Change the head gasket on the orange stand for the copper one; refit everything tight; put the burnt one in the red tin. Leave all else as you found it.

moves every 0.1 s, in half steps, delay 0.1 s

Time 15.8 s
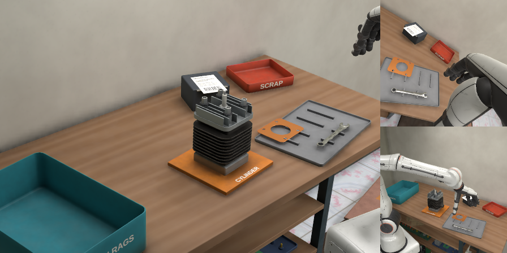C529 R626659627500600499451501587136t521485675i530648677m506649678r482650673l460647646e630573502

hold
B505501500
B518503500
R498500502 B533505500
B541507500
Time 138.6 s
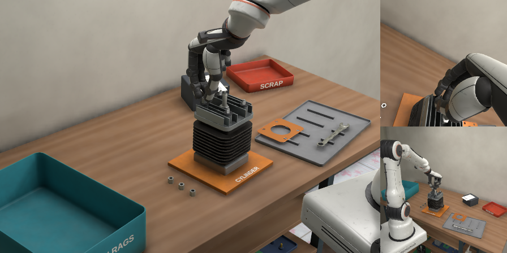C529 R514671599500600500449500586006t522552675i534580678m508579676r487560580l468559572e617562527

R500496500498562500500t500498501i500502500m500503501r499499506l501499505
R498498500498578500500r499498505l502497509
R498500500500594498500m500502501r500496506l501498505
R498500500499600496500r500498505l500500504
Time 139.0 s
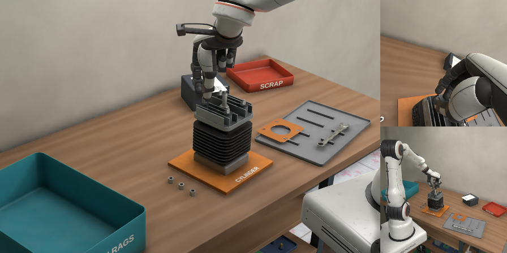C529 R514670599498600499489501599012t521550676i534584678m508583677r486559586l469558578e610562530

R498500500497604496500r500498504l500500502
R500500502497606496500r500500503l501500502
R500500502497608496500r500500503
R500500502498612498500l501499502
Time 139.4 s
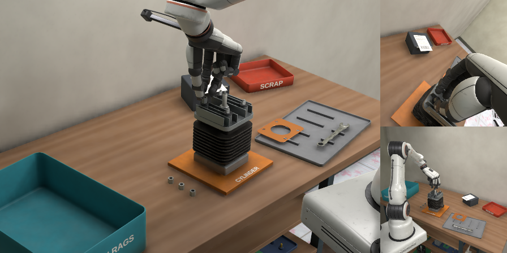C529 R513669599498600500561501580013t521549677i534584678m508584678r486556591l469557582e589568537

R502502502498608498500r500501502
R502502502496608499500
R503502504496610499500
R503502504496610499500
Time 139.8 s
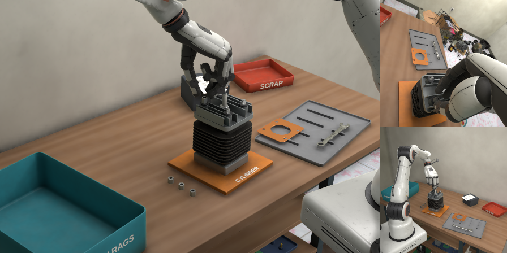C529 R513669599499600501600501499013t521549677i534584678m508584678r486557594l470556584e570582551

R505502503496608501500
R505502503496602501500
R506500501496594501500t500501500i500499500m501499500
R504508499498570502500t500505500i500494500m501495500
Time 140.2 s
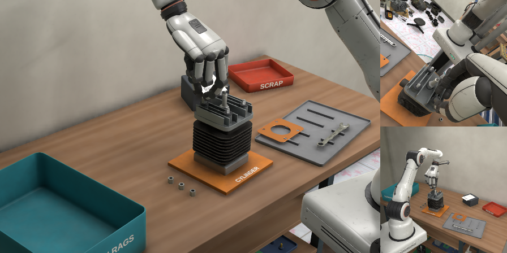C529 R513669600500600500570500428013t521549677i534584678m508584678r486557594l470556584e570587562

R504522499498538502500m500495500
R502522500498516502500t500505500i499494500m500494500
R504510499t500505500i499494500m500494500
Rt500503499i499497499m500499499r500500499
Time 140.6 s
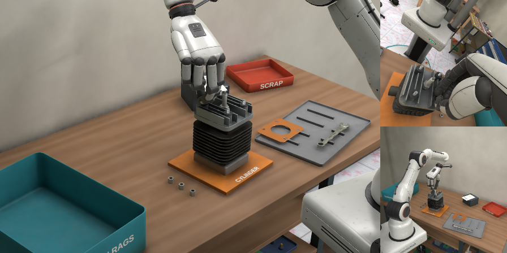C529 R513673600500600500549500413004t521553677i534579679m509579678r486557594l470556584e571587564

Rt501507497i499496498m500499498r500500497l500500498
Rt501512495i499496497m499497497r500500496l501500496
Rt501510497m500497498r500500496l501501496
R502498500500496500500t501507498i499496499m500498499r500500496l501501496
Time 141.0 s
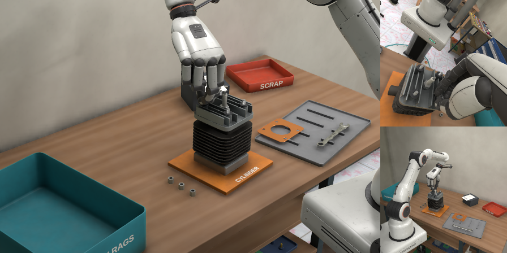C529 R513673600500600500549500413002t521554676i534577678m509578677r486557591l470556582e572587564

R502498498500476500500t501507498i499496499r500500496l501501496
R502498498500452500500r500501496
R502498498502424500500r500501496l500501497
R501498496502404500500t501508497m500497499r500501496l500501497
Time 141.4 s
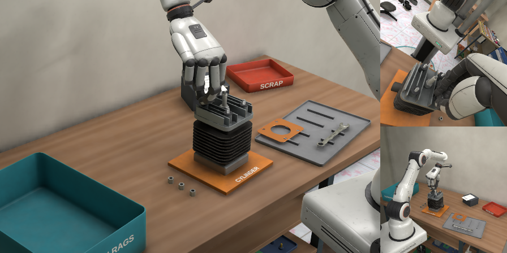C529 R513673600499600499564500423002t521554676i534578678m509578677r486557586l470557578e570588563

R501498496502396500500t501509497i499495498m500496498r499501496l500501497
R501498496502396500500t501510497r499501496l500501497
R503496495504396497500i498494498r499501497
R503496495504394499500r500502498l500501498
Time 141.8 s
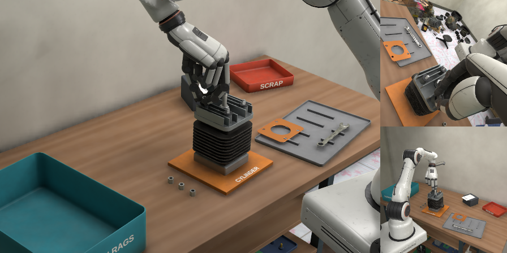C529 R513673600498600499599501487001t521555676i534577678m509578677r486558582l470558574e569583552

R503496495504394499500
R504496497504394499500i498493497m499500500r500502499
R504496497502396502500
R504496497502396502500
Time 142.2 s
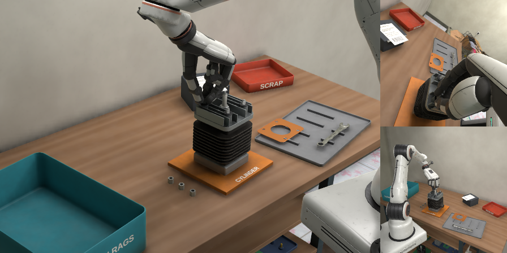C529 R513673599500600499578500562001t522555676i534578678m509576676r486560580l469559572e581573540

R506496499502396502500
R506496499503400504500
R506494499503402504500
R504494499503402504500t500508497i499495498m501499500
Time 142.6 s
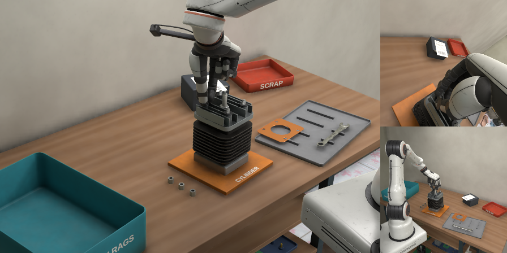C529 R514674599501600499504501600000t521555676i534578678m508576677r486560579l469559572e606563531

R504494501503416504500t500503499i500498499m500499500
R504494501501440504500t500499500i500501500m499500500
R502492502501466504500t500499500m499501500
R502488500t500498500i499501500m500502500
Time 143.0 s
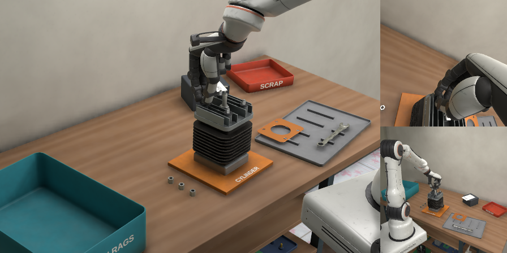C529 R514673599501600499451501587002t521554676i534579678m507576677r486560579l469559572e616562528

R502484500t500498500i500502500m501503500
R502482500500504502500t500497500i500503500m500504500
R502488500498524500500i500504500m500504500r500499502l500499502
R502494500498550500500t500498500m500503500r500496504
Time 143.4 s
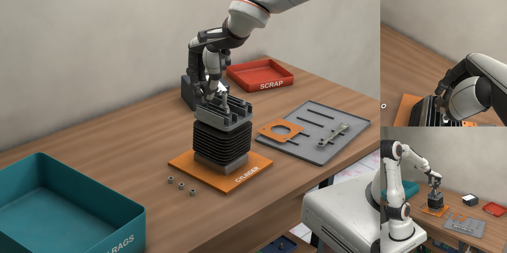C529 R514670599499600500452500588008t521551676i534582678m508580677r486560579l469559572e616562527

R498498500500570500500m501502501r500498509l501497507
R498498500500586498500m501502501r500499506l501498505
R498500500500598498500r500500504l501498508
R498500500499600496500r500500503
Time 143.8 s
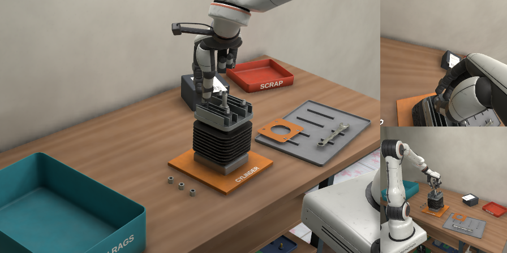C529 R514669599498600499506501600012t521550676i533584678m509583678r486558587l469556578e603564532

R498500500497604496500l501499505
R500500500498606498500t500499500r500500503
R500502500498608498500r500500503
R502502502495608497500r500500503
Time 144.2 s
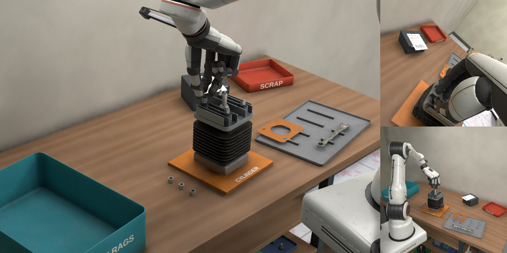C529 R513669599498600501568501573013t521550676i533584678m509584678r486557590l470555584e587569537

R503502504495610497500
R503502504496608499500
R502502502496608501500
R503502504496608501500
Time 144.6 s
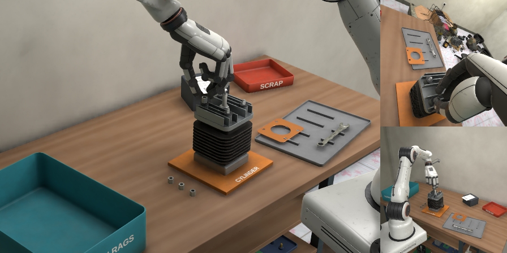C529 R513669599499600501600501491013t521549676i533584678m509584678r486557593l470555584e569583553

R505502503496608501500
R505502503496600501500
R504502501496586501500t500502500i500497500m500497500
R504512499498558502500t500504500i500495500m500495500
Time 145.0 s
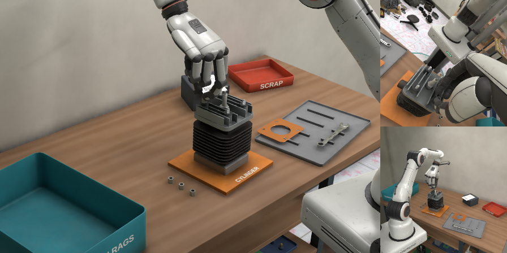C529 R513670600500600500566500424013t521549676i533584678m509584678r486557593l470555584e570587563

R504522499498530502500i500495500m500495500
R502516498t500504500i500495500m500495500
Rt500503500i500499500m500495500
R504500499t500498501m500495500
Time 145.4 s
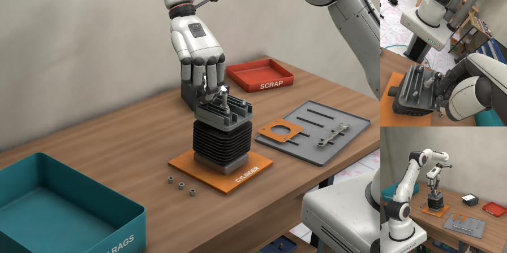C529 R513673600501600500549499413005t521552676i534579678m509579678r486557593l470555584e571587564

R504500499500500502500t500503499i499497499m500499499
Rt501507498i499495499m500499498r500500496l500501497
Rt501509497l501501496
R502498502500496500500i499495499m500497499r500500496
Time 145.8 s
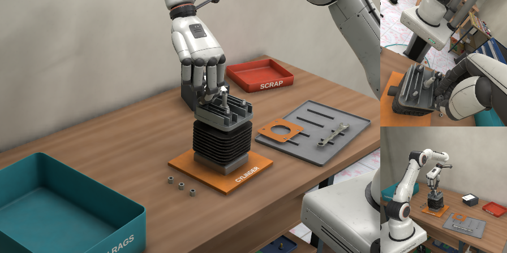C529 R513673600500600500549500413003t521553676i534578678m509577678r486557591l470556583e572587564

R502498500500478500500i499495498r500500496l501501496
R502498498500454500500r500500496
R502498498502426500500t501507498i499494498m500496498r500501496l500501497
R502498498502406500500t501509498r500501496l500501497
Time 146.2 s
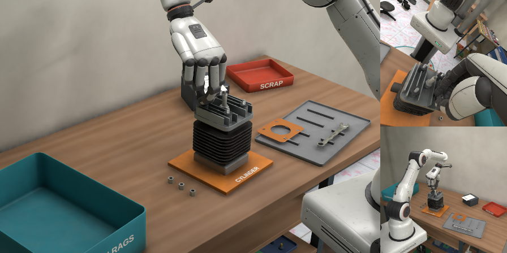C529 R513673600499600499563500422001t521554676i534578678m509576678r486557587l470557578e570588563

R501498496502398500500t501510497i499494498m500495498r499501496l500501497
R501496496504394499500i498493498r499501496l500501497
R501496496504394499500t501511497l500501497
R502496498504394499500r500502498
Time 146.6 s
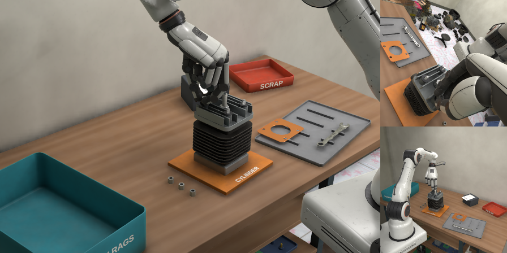C529 R513673599499600499600501495001t521554676i534577679m509576678r486558582l469558574e571581549

R504496497504394499500r500502498l500501498
R504496497504394499500
R504496497502396500500
R504496497502398502500
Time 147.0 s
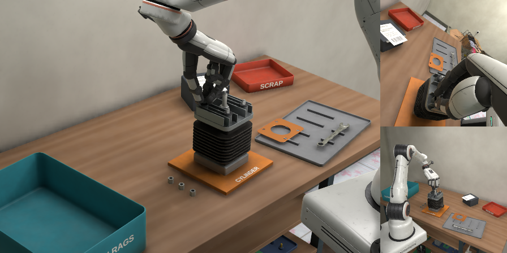C529 R513673599500600499573501568001t521554677i534577679m509576678r486560580l469559572e585570538

R504496497502398502500
R504496497503398504500
R504496497503400504500
R504496499503406504500t501510497r500501500
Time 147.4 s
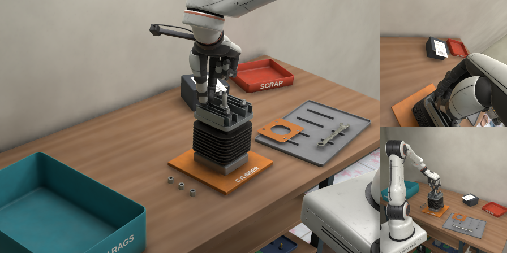C529 R514673599501600499504501600001t521554677i534577679m509576678r486560579l469560572e606563531

R504494499501418504500t500504499i499497499m500498499
R504496499501438504500t500499500i500501500m500500499r500499500
R502492500501464504500m500501500r500499500
R502488500t500498500i500501500m500501500
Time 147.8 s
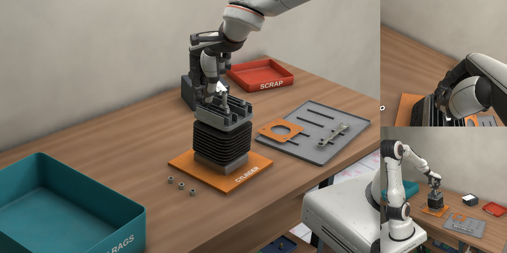C529 R514673599501600500453501588002t521554677i534578679m509577678r486561580l469560572e615562528

R500484500t500497500i500501500m500502500
R500482500500504502500t500496500i499504500m500503500
R502486500500522500500t500496500i500506499m500507499r500498506l501498505
R502494500498550500500t500498500i500504499m500505499r500498505
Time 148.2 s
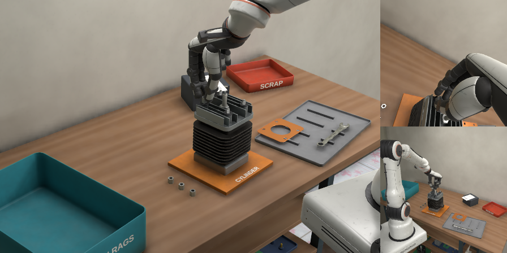C529 R514670599499600500451500587009t521550677i533581679m509580678r486560580l469559572e617562527

R500498500498568500500m500503500r500498510l501497508
R500500500500584498500r500499507l500499505
R498500500500596498500r500500506l500500504
R498500500498602498500r500500503l500500502
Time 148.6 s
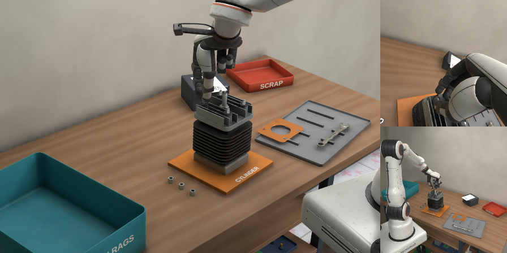C529 R514670599499600500503500600014t521549677i534584678m509585678r486557590l469556580e604564532

R500500500497604496500r500500503l500500502
R500500502497608496500l501500502
R500500502497610496500l501500502
R501502504497608496500
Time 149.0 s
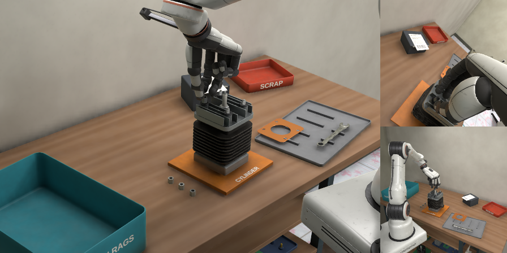C529 R513669599498600500573501568014t521549677i534584678m509585678r486557593l469556583e583571540

R503502504496610499500l500499501
R502504502496608499500l500499501
R504502501496610501500
R502502502496610501500
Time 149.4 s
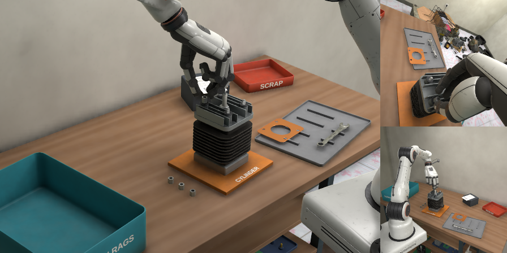C529 R513669599499600501600501493014t521549677i534584678m509585678r486557594l470556584e569583552

R505500503496610501500
R505502503496602501500
R506502501496586501500t500502500i500498500m500497500
R504510499498560502500t500505500i500495500m500494500
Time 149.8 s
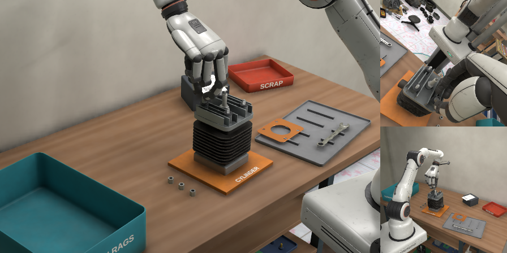C529 R513669600500600501572500431014t521549677i534584678m509585678r486557594l470555585e569587561

R504522499498532502500i500495500
R502518500498512502500t500505500i500494500m500494500
Rt501500500i500494500m500494500
R504498499t500501499i500499499m500499499
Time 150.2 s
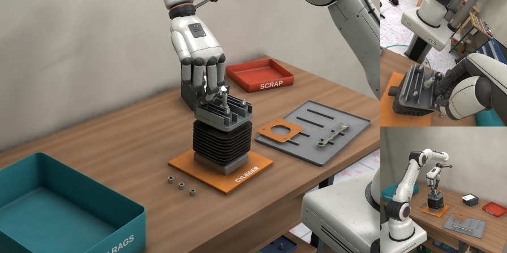C529 R513673600500600500549500413005t521553677i534579678m509579678r486557594l470555585e572587564

Rt500505498i499498498m500498498r499500499l501500499
Rt501511497i499497498m499497497r500500496l501501496
R502498500500482500500t501512497i499495499m499496498
R502496500500456500500i499495499r500500496l501501496
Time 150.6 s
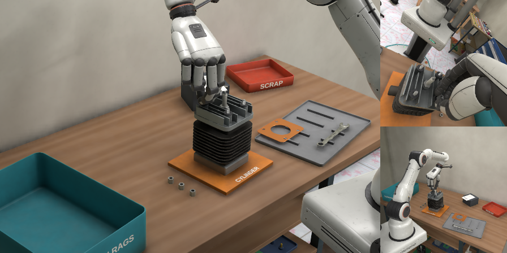C529 R513673600500600500549500413002t521554676i534578678m509577678r486557592l470556583e572587564

R502498498500430500500m500495498r500500496l501501496
R501498496502408500500t501510497i498494498m500494498r500500496
R503498493502396500500r500501496l500501497
R503498495504396499500m500495498r499501496l500501497
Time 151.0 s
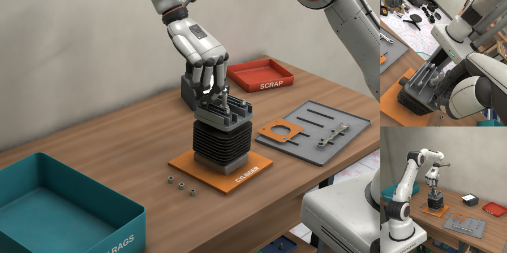C529 R513673600499600499585501447001t521555676i534578678m508577678r486557587l470557578e568587559

R503498495504394497500
R501496496504392497500r499501496l500501497
R503498495502396500500
R503496495502396502500l500501497
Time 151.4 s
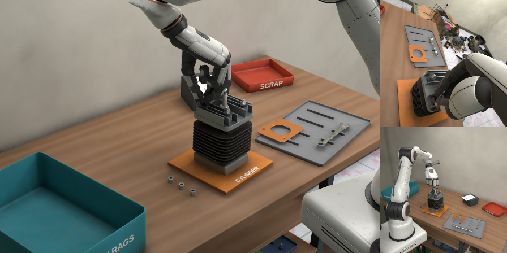C529 R513673599500600499597501523001t521555676i533577678m509576678r486558583l469558575e573579547

R504496497504396501500r500502498
R504496497504394501500
R504496497502396502500
R506496497502398502500m500496498r500502499
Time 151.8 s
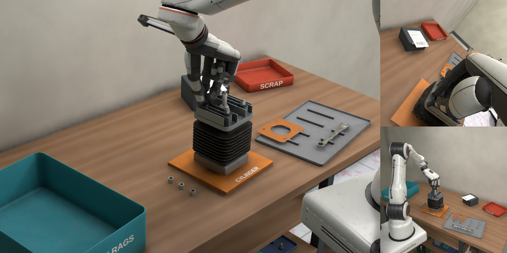C529 R513673599500600499552501585001t521555676i533577678m509576678r486560580l469559572e590568536

R506496499503400504500
R504496499501404504500t500510497i499495498
R504494499501416504500t500505498i500498499m500498499r499500500
R504496499501432504500t500499500i499500500m500499500r500499500
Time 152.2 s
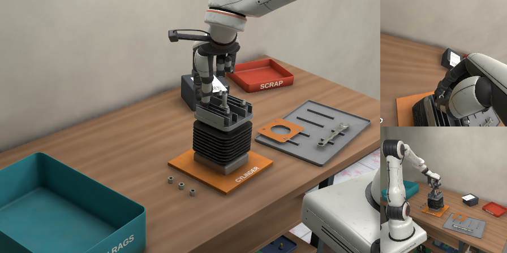C529 R514673599501600499472501596001t521555676i534577678m509576678r486561579l469559572e612562529

R504492499501458504500i500501500m500501500
R502488502501486504500t500498500i500501500m500502500
R502486500501502504500t500498500i500501499m500502499
R502484500t500497500i499503500m500503500
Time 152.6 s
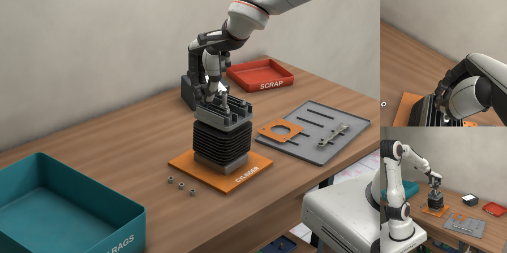C529 R514672599501600500448501586004t521553677i534580678m509578678r486560579l469559572e616562528

R502488498498520500500t500496500i500505500m500506500r500497504l500499502
R500494500498546500500i500504500m500505500r500497509l501497507
R498498500500566500500r500500507l501498505
R500500500500582498500r500499505l501498508
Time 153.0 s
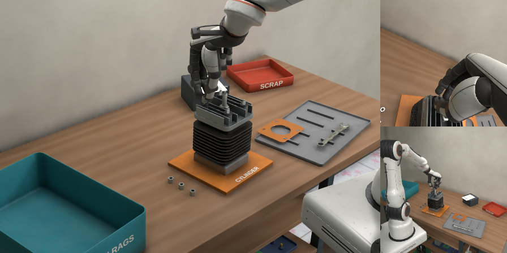C529 R514670599499600499464501593013t521549676i534584678m509583678r486558583l469558574e615562528

R500498500500596498500r500500503
R498500500500600498500l501499506
R498500500498604498500r500500503l500500503
R498500500497606496500r500500503
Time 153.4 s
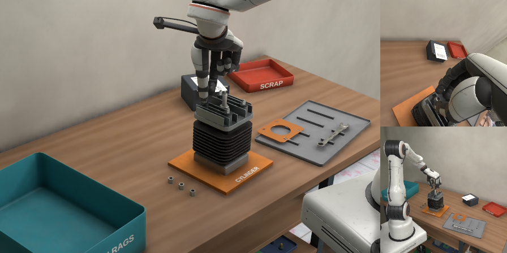C529 R514669599498600500530501595014t521549676i533584678m509584678r486557589l470556582e599565533

R500500502497608496500r500500503l500500501
R500502502498610498500r500500503
R502502502496610499500
R502502502496608499500
